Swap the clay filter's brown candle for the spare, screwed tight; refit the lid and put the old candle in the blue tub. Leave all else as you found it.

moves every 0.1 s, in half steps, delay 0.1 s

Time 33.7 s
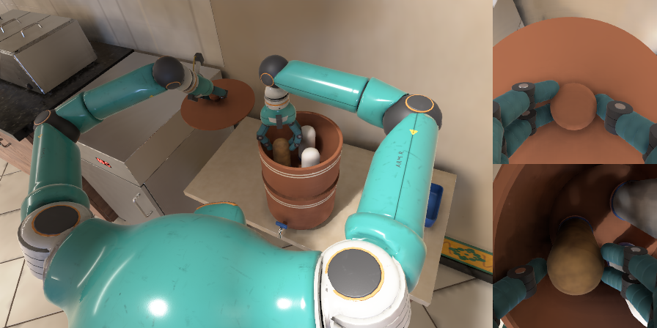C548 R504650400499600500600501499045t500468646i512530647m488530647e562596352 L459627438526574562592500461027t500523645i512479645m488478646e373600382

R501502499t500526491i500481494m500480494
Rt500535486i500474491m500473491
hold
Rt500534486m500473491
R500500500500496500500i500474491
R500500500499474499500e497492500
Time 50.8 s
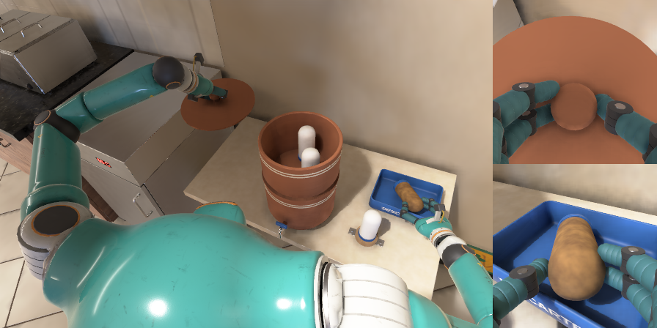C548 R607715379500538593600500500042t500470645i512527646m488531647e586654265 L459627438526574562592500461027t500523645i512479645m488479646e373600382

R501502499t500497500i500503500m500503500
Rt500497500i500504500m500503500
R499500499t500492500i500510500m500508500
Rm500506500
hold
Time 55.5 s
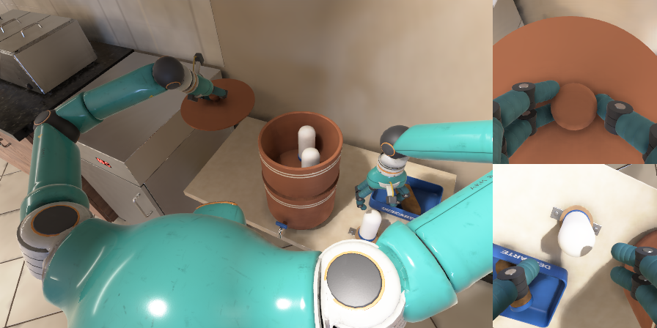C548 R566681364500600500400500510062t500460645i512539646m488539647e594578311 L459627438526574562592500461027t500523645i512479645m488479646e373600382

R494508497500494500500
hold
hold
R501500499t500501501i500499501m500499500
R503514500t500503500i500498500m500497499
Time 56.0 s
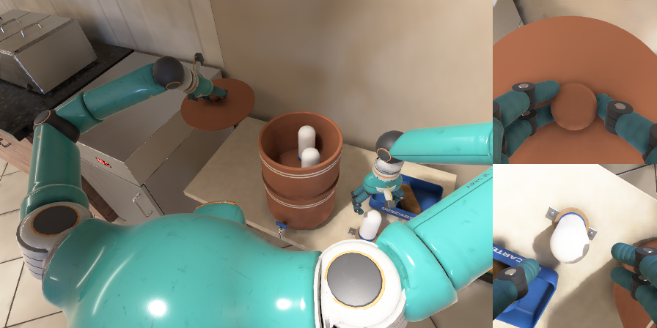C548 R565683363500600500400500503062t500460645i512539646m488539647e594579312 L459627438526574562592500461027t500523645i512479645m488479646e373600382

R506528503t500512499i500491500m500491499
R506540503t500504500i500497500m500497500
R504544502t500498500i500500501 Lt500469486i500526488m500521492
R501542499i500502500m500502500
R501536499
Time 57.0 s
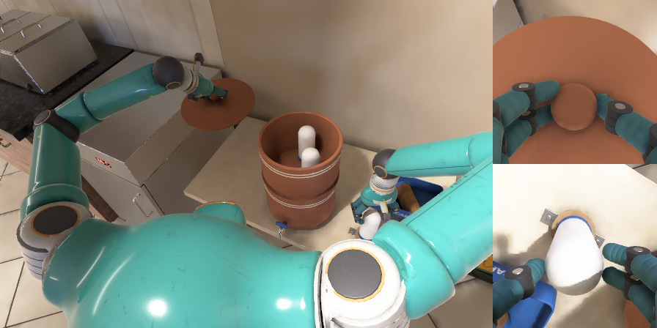C548 R566699364500600500400500503045t500468645i512530647m488530646e593588318 L459627438526574562592500461027t500523645i512479645m488479646e373600382

R499502499t500528489i500480493m500481494
Rt500530488i500477492m500478493
Rt500532487i500473491m500474492
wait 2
R501482499
R501464499e502476487
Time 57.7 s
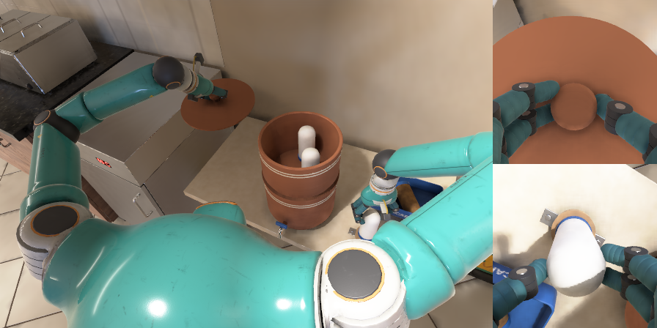C548 R566699364500600500400500503041t500471644i512529646m488528646e593588319 L459627438526574562592500461027t500523645i512479645m488479646e373600382

R499446501500494500500e503464480
R497432500500484500500e505462473
R496418501500474500500e505462468
R494404503500466500500e504458463
R491398503500460500500e501460466
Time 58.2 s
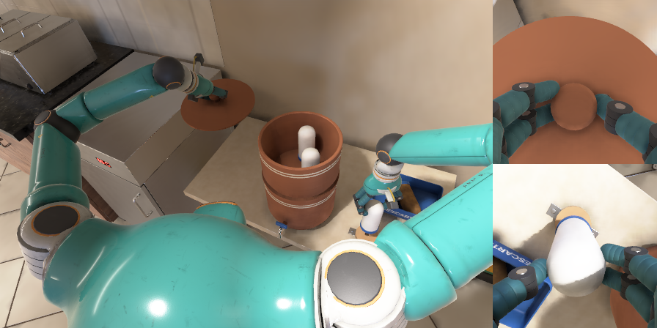C548 R566683365500600500400500492041t500471644i512529646m488528646e594580312 L459627438526574562592500461027t500523645i512479645m488479646e373600382

R491400503500458500500e501464466
R493396504500458500500
R494394503499458499500
R491396503499458499500
R491396503499458501500
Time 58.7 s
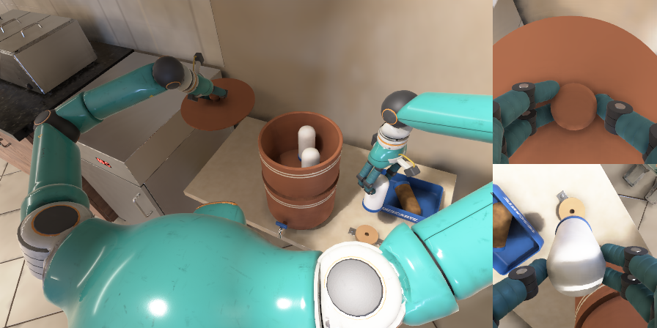C548 R563655366500600500411500454041t500471644i512529646m488528646e595570303 L459627438526574562592500461027t500523645i512479645m488479646e373600382

R493396504499458501500e492472488
R493396504499458499500e488470490
R484398507499456499500e486470502
R476406509500454500500e483474514
R464410517500452500500e478470523
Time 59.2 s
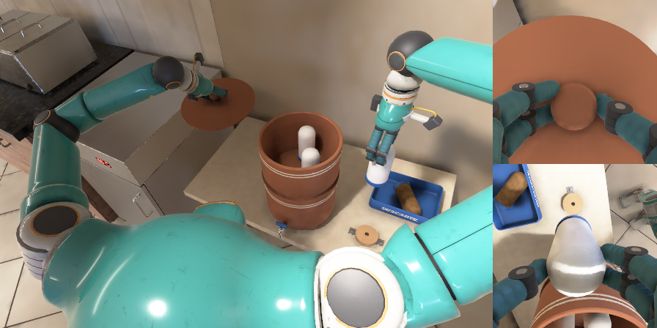C548 R560626367500600500438500422041t500471644i512529646m488528646e592563300 L459628438526574562592500461027t500523645i512479645m488479646e373600382

R451424521500452500500e474472536
R436438528500452500500e465470550
R424456533497450500500e459472558
R414470537500452500500e453474564
R408484540500456500500e450480567
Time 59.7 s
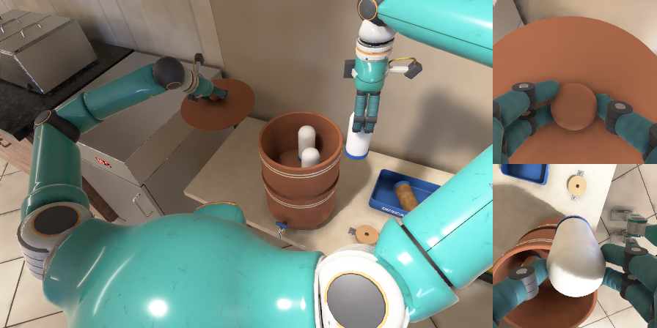C548 R545607374500600499480499402041t500471644i512529646m488528646e584555311 L459627438526574562592500461027t500523645i512479645m488479646e373600382

R406492540500458500500e445486566
R407500541501458501500e443494568
R407500541501458501500e439498566
R410504539500460500500e435502565
R421522533500466500500e446510554
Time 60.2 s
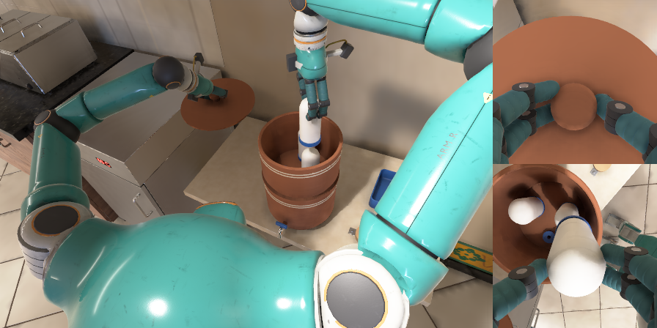C548 R519605385500600500522500402041t500471644i512529646m488528646e568552329 L459627438526574562592500461027t500523645i512479645m488479646e373600382

R440544527501474501500e462516541
R469566513501486501500e487526529
R489578503e504530518
R499582499e512532513
R500580497e510530513
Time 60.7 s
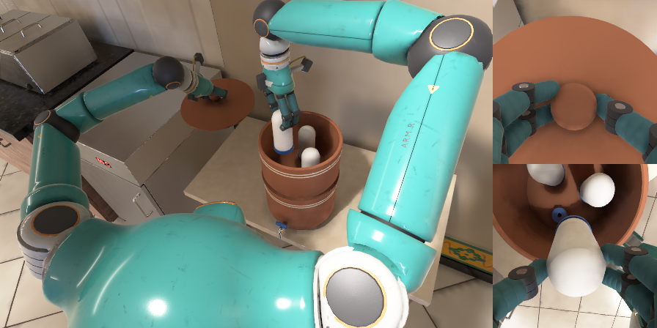C548 R505620392500600499541499409041t500471644i512529646m488528646e559557340 L459627438526574562592500461027t500523645i512479645m488479646e373600382

R502574496e508528512
R500558497e505522509
R500540497
R499526496
R500512497
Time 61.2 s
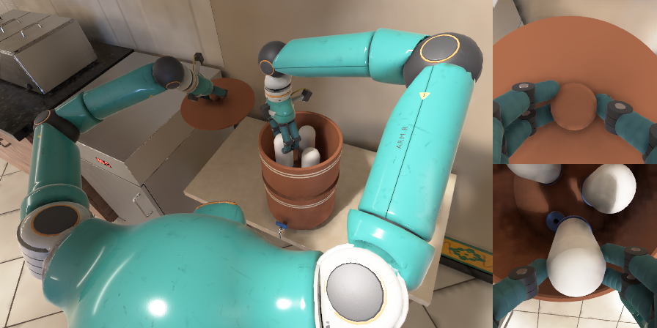C548 R505638391500600500540500409041t500471644i512529646m488528646e560564344 L459627438526574562592500461027t500523645i512479645m488479646e373600382

hold
hold
hold
R499498501
R498502504
R498504507
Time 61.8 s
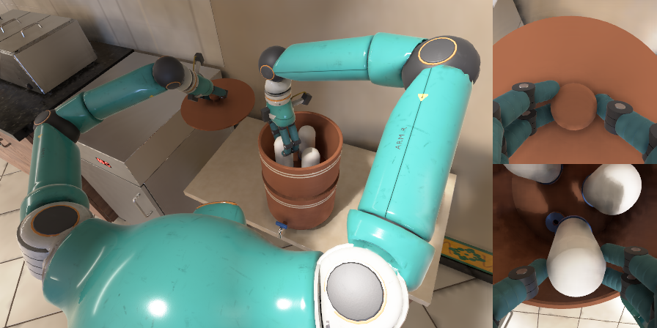C548 R505640392500600500540500408041t500471644i512529646m488528646e560565344 L459627438526574562592500461027t500523645i512479645m488479646e373600382

R500504508
R498504507
R498504507
R498504507
R498504507
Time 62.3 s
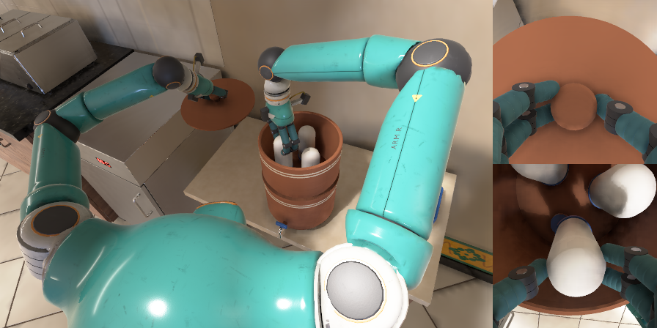C548 R505642394500600500540500408041t500471644i512529646m488528646e559567346 L459627438526574562592500461027t500523645i512479645m488479646e373600382

R498504507
R498504507
R498504507
R498504507
R498504507
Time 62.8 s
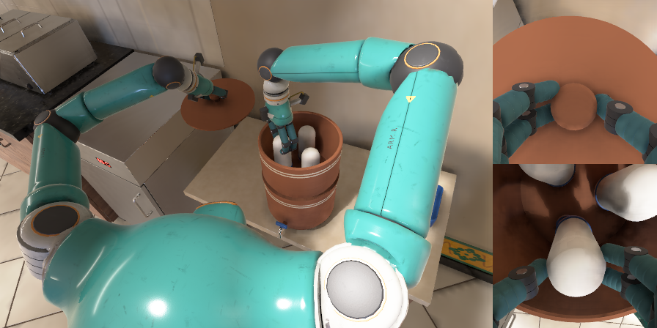C548 R504643397500600500540500408041t500471644i512529646m488528646e558568347 L459627438526574562592500461027t500523645i512479645m488479646e373600382

R498504507
R498504507
R498506507
R500506506
R500506503
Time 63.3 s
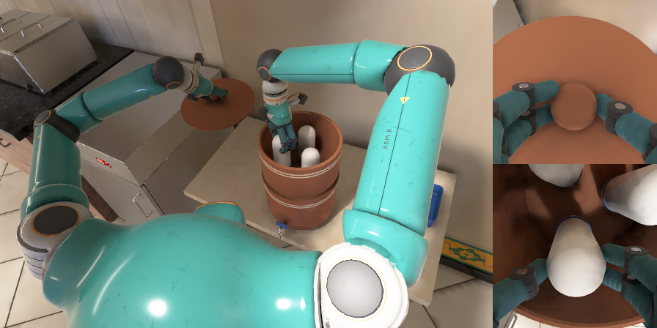C548 R504645399500600500540500409041t500471644i512529646m488528646e556570349 L459627438526574562592500461027t500523645i512479645m488479646e373600382

R499508501
R499510501e496498501
R500510500
R500508497
R500508497
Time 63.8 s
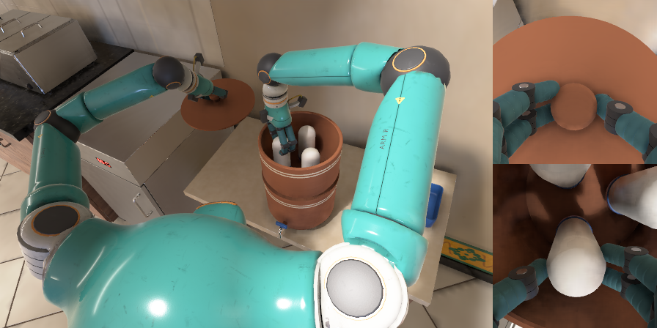C548 R504648400501600500540499408041t500471644i512529646m488528646e555571350 L459627438526574562592500461027t500523645i512479645m488479646e373600382

R499510499
R499508499501500501500
R500498497500500500500
R500498497500500500500
hold
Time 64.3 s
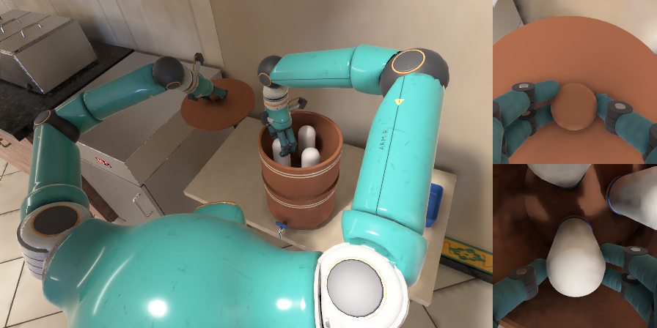C548 R504650400501600499540499408041t500471644i512529646m488528646e555572350 L459628438526574562592500461027t500523645i512479645m488479646e373600382

hold
Lt500469485i500525489
L499492496
hold
R500500500501518501500
R500500500501544501500
R501500501503574500500e493488498
